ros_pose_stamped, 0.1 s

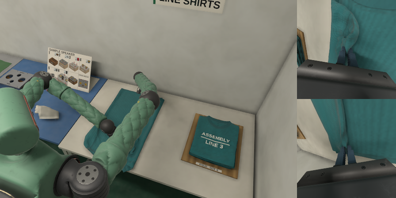R 1016 -181 807, -1 -55 -84, 1 84 -55, 8. L 515 -167 813, 0 -54 -84, 1 84 -54, 9. Base. Camera -169 -562 2059, 66 23 -72, 33 -94 0
right_pose: {position: {x: 1.0165, y: -0.1808, z: 0.8072}, orientation: {x: -0.004, y: -0.959, z: 0.285, w: 0.003}}
right_gripper: {position: 0.0085}
left_pose: {position: {x: 0.5151, y: -0.1671, z: 0.8130}, orientation: {x: -0.004, y: -0.959, z: 0.284, w: 0.000}}
left_gripper: {position: 0.0089}
base: {forward: 0.0000, left: 0.0000, turn_left: 0.000}

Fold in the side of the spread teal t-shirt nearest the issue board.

right_pose: {position: {x: 1.0168, y: -0.1808, z: 0.8081}, orientation: {x: -0.004, y: -0.959, z: 0.284, w: 0.003}}
right_gripper: {position: 0.0175}
left_pose: {position: {x: 0.5150, y: -0.1658, z: 0.8139}, orientation: {x: -0.004, y: -0.959, z: 0.284, w: 0.001}}
left_gripper: {position: 0.0169}
